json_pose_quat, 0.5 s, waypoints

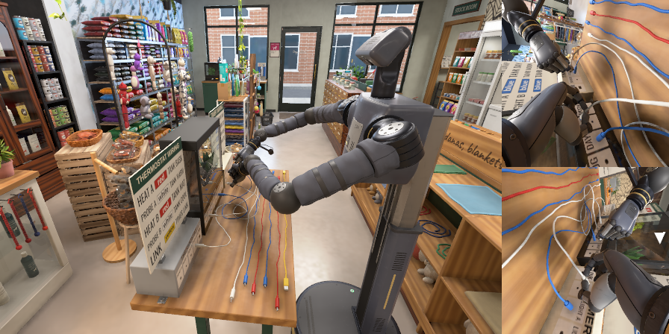R 598 -301 963, 65 0 -76, 1 100 1, 1, tips 18 35 106, 21 57 108, 7 45 62, -10 43 55, -22 42 51. L 598 -127 961, 64 1 -77, 0 100 0, 1, tips 17 -35 106, 20 -57 108, 6 -45 62, -10 -43 55, -22 -42 50. Base. Camera 388 901 1526, 10 -91 -41, -99 -11 0
{"right": {"position": [0.598, -0.301, 0.963], "rotation": [0.346, 0.004, 0.938, 0.002], "gripper": 0.001, "thumb": [0.018, 0.035, 0.106], "index": [0.021, 0.057, 0.108], "middle": [0.007, 0.045, 0.062], "ring": [-0.010, 0.043, 0.055], "little": [-0.022, 0.042, 0.051]}, "left": {"position": [0.598, -0.127, 0.961], "rotation": [0.340, -0.001, 0.940, 0.002], "gripper": 0.001, "thumb": [0.017, -0.035, 0.106], "index": [0.020, -0.057, 0.108], "middle": [0.006, -0.045, 0.062], "ring": [-0.010, -0.043, 0.055], "little": [-0.022, -0.042, 0.050]}, "base": [0.000, 0.000, 0.000]}

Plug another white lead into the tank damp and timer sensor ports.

{"right": {"position": [0.601, -0.300, 0.956], "rotation": [0.346, 0.005, 0.938, -0.008], "gripper": 0.000, "thumb": [0.019, 0.045, 0.101], "index": [0.021, 0.047, 0.102], "little": [-0.021, 0.042, 0.050]}, "left": {"position": [0.601, -0.126, 0.952], "rotation": [0.327, 0.002, 0.945, 0.024], "gripper": 0.000, "thumb": [0.017, -0.045, 0.101], "index": [0.021, -0.047, 0.103], "middle": [0.006, -0.045, 0.061]}}
